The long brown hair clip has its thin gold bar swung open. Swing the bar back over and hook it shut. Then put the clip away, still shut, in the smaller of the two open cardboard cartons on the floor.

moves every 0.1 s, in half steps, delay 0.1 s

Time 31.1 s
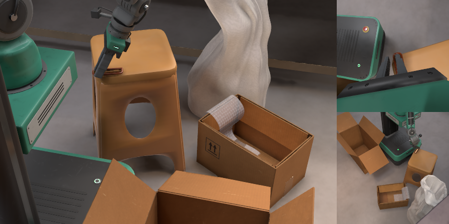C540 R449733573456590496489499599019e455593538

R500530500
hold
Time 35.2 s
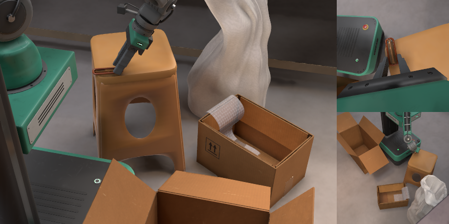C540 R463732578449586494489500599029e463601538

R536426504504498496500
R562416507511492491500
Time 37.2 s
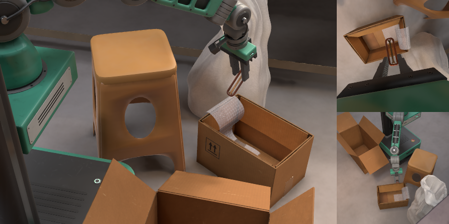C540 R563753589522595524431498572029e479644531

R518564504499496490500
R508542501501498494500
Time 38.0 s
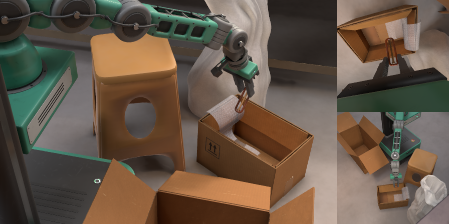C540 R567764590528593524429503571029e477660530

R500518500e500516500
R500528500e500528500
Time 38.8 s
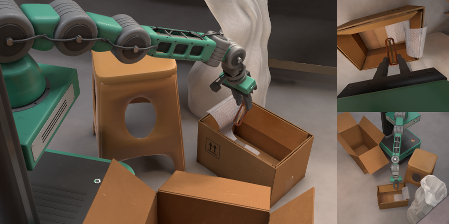C540 R567781590528593524429503571029e476679529

R502544500e500546500
R500546500e502544500
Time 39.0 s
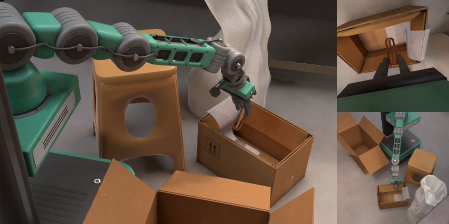C540 R567786590528593524429503571029e476684529

R502544500e502544500
R500546500e500546500
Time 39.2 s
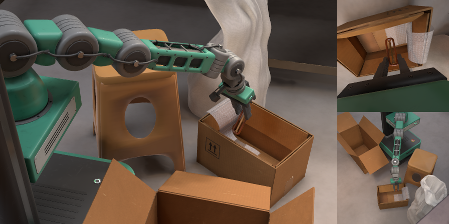C540 R567791590528593524429503571029e476688529

R500546500e500548500
R500546500e500548500
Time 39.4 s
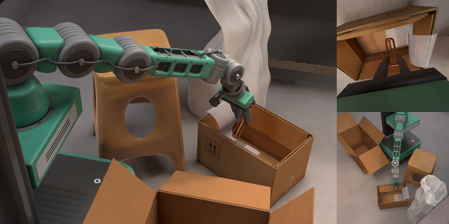C540 R567796590528593524429503571029e476693529

R500546500e500548500
R502542500e502540500
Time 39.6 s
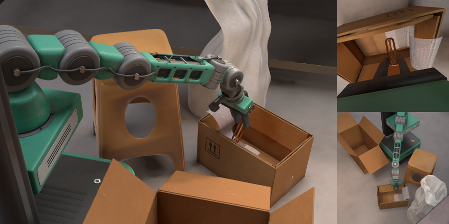C540 R567801590528593524429503571029e476698529

R500542500e502540500
R500542500e498546500
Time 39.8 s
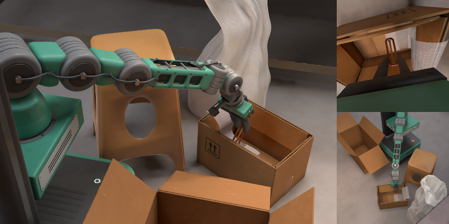C540 R567805590528593524429503571029e476702529

R498546500e498548500
R502542502e500544500
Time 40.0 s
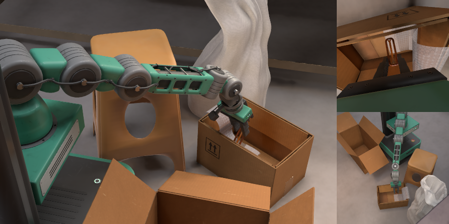C540 R567810590528593524429503571029e476708529

R502542500e502544500
R500544500e500544500
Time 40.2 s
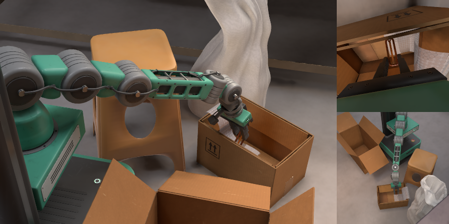C540 R567814590528593524429503571029e476712529

R500544500e500542500
R500542500e502540500
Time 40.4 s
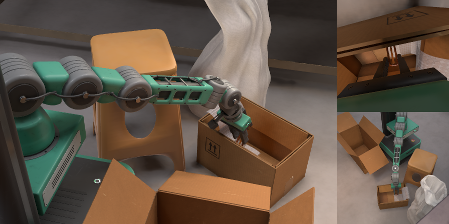C540 R567819590528593524429503571029e476717529

R500540500e502538500
R500540500e500540500
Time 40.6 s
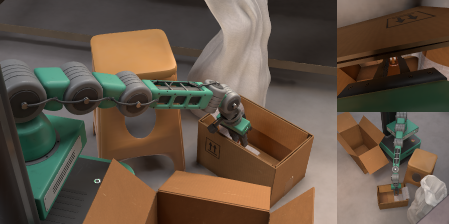C540 R567823590528593524429503571029e476721529

R500536500e504530502
R500528500e507516505
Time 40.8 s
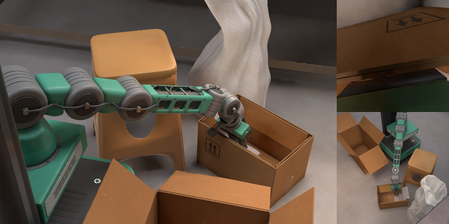C540 R567827590528593524429503571029e476724529

R500518500e507504505
Re504504502
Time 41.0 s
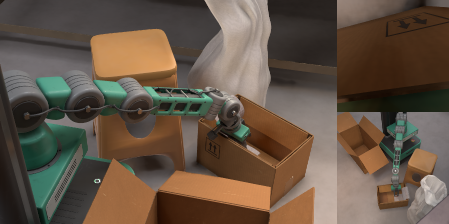C540 R567830590528593524429503571029e477725530

R500502500e502502502
Re500502500
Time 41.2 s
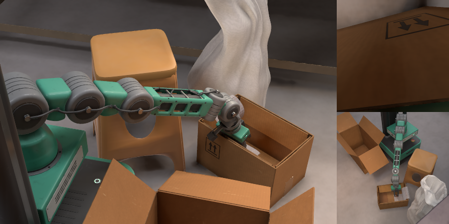C540 R567830590528593524429503571029e477725530

hold
hold
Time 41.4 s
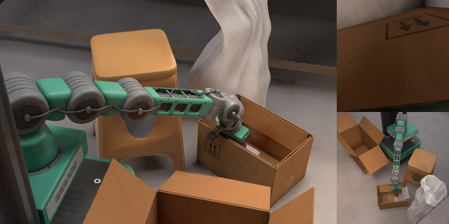C540 R567830590528593524429503571029e477725530

R500502500500500500519
hold
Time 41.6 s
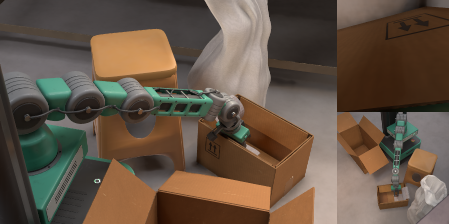C540 R567830590528593524429503571029e477725530

hold
hold
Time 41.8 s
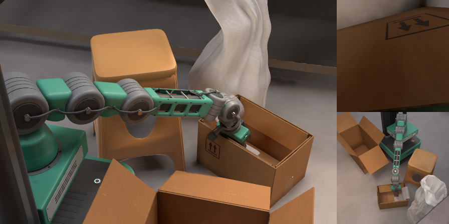C540 R567830590528593524429503571029e477726530

hold
hold
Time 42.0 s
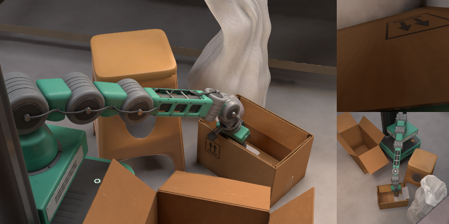C540 R567830590528593524429503571032e477726530

R500500500
hold
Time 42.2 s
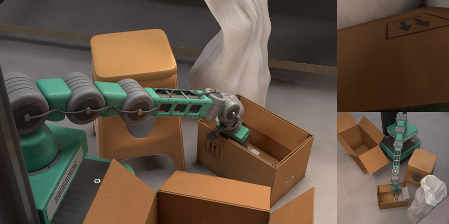C540 R567830590528593524429503571048e477726530

hold
R500492500
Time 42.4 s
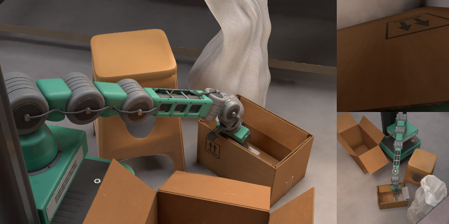C540 R567830590528593524429503571048e477726530

R500478500
R502450500
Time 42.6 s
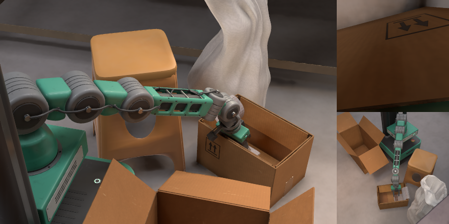C540 R567828590528593524429503571048e478721530

R498428500
R500406500
